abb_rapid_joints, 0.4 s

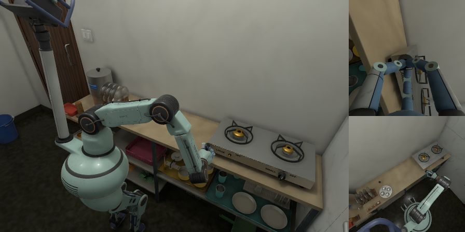R joints 79 62 92 86 87 -112, 290 -469 106, 95 22 -22, 31 -64 70, 7, tips 0 -10 144, 8 0 142, -14 9 147. Torso joints 266. Base. Camera -521 -721 917, 71 40 -58, 50 -86 1
MoveAbsJ [78.8,62.5,91.5,86.5,86.7,-112.0], vmax, fine, tool0;
g_MoveTo 7.0;
Set_thumb [0.0,-9.8,144.0];
Set_index [8.4,0.2,142.4];
Set_middle [-13.6,8.9,146.9];
Set_torso [265.6];
Set_base [0.0,0.0,0.0];

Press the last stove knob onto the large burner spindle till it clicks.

MoveAbsJ [83.4,72.5,79.7,98.1,90.0,-113.1], vmax, fine, tool0;
g_MoveTo 0.0;
Set_thumb [0.0,0.1,138.9];
Set_index [-4.6,-0.8,134.4];
Set_middle [6.3,-6.1,132.9];
Set_base [0.0,-0.2,0.0];
